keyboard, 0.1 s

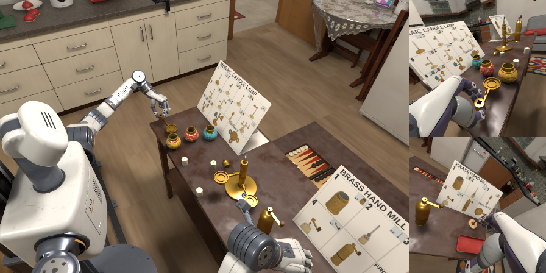R 188 733 259, 0 100 0, 98 0 21, 96, tips 15 -12 123, 21 106 124, 4 106 125, -13 107 122, -28 104 102. L -232 977 1087, 7 88 -46, -98 15 13, 18, tips 15 -29 124, 25 -62 125, 6 -62 125, -10 -43 56, -22 -42 51. Base. Camera 1044, 0 72 69, 100 0 0

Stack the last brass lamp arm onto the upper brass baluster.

L> d11 r15 s12 q4 x14
